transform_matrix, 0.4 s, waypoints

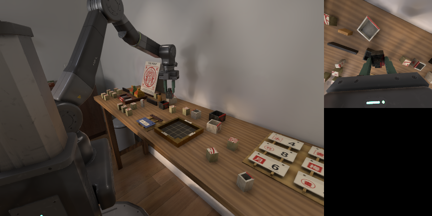R 334 -526 114, 0 0 -100, -72 -70 0, 38. Base. Camera -484 -179 396, 86 -31 -41, -36 -93 -6
matrix: 0.698 -0.716 -0.004 0.334 -0.716 -0.698 0.001 -0.526 -0.004 0.002 -1.000 0.114; gripper: 0.038
base: 0.000 0.000 0.000

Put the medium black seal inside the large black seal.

matrix: 0.271 -0.963 -0.001 0.353 -0.963 -0.271 0.003 -0.507 -0.003 0.000 -1.000 0.114; gripper: 0.000
